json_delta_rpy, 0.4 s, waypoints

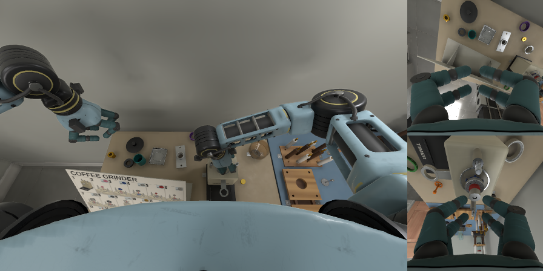R 302 -96 956, 4 -40 -91, 100 8 1, 25, tips 18 -20 131, 19 21 131, -19 20 131, -19 -20 131. L 333 300 1126, 0 0 -100, 34 -94 0, 11, tips 19 14 109, 19 -13 109, -19 -13 109, -19 13 109. Base. Head 0 62. Camera 118 2 1524, 47 0 -88, 0 -100 0

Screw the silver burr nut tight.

{"right": {"position": {"x": 12.0, "y": 5.2, "z": -7.0}, "rotation": {"roll": 4.9, "pitch": 0.6, "yaw": 50.6}, "thumb": {"thumb_x": 0.0, "thumb_y": -0.1, "thumb_z": -0.2}, "index": {"index_x": 0.0, "index_y": 0.3, "index_z": 0.2}, "middle": {"middle_x": 0.0, "middle_y": -0.4, "middle_z": -0.1}, "ring": {"ring_x": 0.0, "ring_y": -0.1, "ring_z": 0.0}}, "left": {"position": {"x": 0.1, "y": -0.3, "z": 0.1}, "thumb": {"thumb_x": 0.0, "thumb_y": -0.1, "thumb_z": -0.6}, "index": {"index_x": 0.0, "index_y": -0.2, "index_z": -0.1}, "middle": {"middle_x": 0.0, "middle_y": -0.1, "middle_z": -0.1}, "ring": {"ring_x": 0.0, "ring_y": 0.1, "ring_z": -0.1}}, "head": {"pan": -0.1, "tilt": 0.0}}
